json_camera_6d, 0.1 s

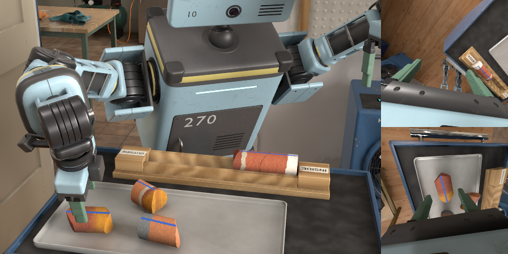R -194 134 1002, 1 69 73, 5 -73 68, 64. L 424 -104 1153, 0 91 41, -95 13 -29, 110. Base. Camera 614, 0 -92 -40
{"right": {"position": [-0.194, 0.134, 1.002], "rotation": [-0.998, -0.033, 0.044, 0.054, -0.728, 0.684], "gripper": 0.064}, "left": {"position": [0.424, -0.104, 1.153], "rotation": [0.317, 0.389, -0.865, -0.948, 0.127, -0.291], "gripper": 0.110}, "base": [0.000, 0.000, 0.000]}

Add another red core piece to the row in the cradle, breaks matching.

{"right": {"position": [-0.194, 0.156, 1.025], "rotation": [-0.998, -0.029, 0.056, 0.059, -0.722, 0.690], "gripper": 0.064}, "left": {"position": [0.424, -0.104, 1.153], "rotation": [0.317, 0.388, -0.865, -0.948, 0.127, -0.291], "gripper": 0.110}, "base": [0.000, 0.000, 0.000]}
